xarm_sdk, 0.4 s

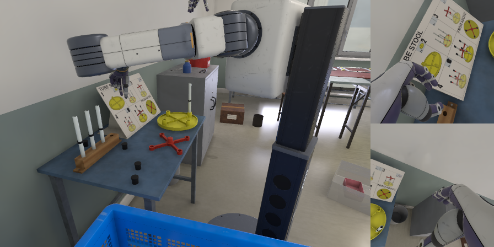R 544 -307 1373, 0 0 -100, 100 0 0, 96, tips 15 -12 123, 21 106 124, 4 106 125, -13 107 122, -28 104 102. L 607 178 994, 1 0 -100, -92 38 -1, 32, tips 15 -23 125, 23 -71 125, 6 -70 125, -10 -40 66, -22 -39 60. Base. Camera -217 753 1273, 57 -71 -41, -78 -63 1
right.set_servo_cartesian([544.1, -307.2, 1373.0, -180.0, 0.0, 90.0])
right.set_gripper_position(850)
right.move_thumb(14.9, -12.0, 123.1)
right.move_index(21.1, 105.7, 124.2)
right.move_middle(4.0, 106.3, 125.3)
right.move_ring(-12.5, 106.7, 121.6)
right.move_little(-28.1, 104.4, 102.2)
left.set_servo_cartesian([606.9, 178.2, 993.6, -179.6, 0.3, -112.6])
left.set_gripper_position(285)
left.move_thumb(15.2, -23.2, 124.6)
left.move_index(23.4, -70.5, 125.2)
left.move_middle(6.5, -70.3, 125.4)
left.move_ring(-9.8, -40.2, 66.2)
left.move_little(-21.5, -38.9, 59.7)
base.move(0.0, 0.0, 0.0)

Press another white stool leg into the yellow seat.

right.set_servo_cartesian([544.0, -307.1, 1373.0, -180.0, 0.0, 90.0])
left.set_servo_cartesian([618.3, 277.9, 989.7, -180.1, 0.1, -108.4])
left.set_gripper_position(283)
left.move_thumb(15.4, -23.2, 124.7)
left.move_index(23.4, -70.0, 125.5)
left.move_little(-21.4, -38.9, 59.9)
base.move(-0.2, -0.1, 0.0)
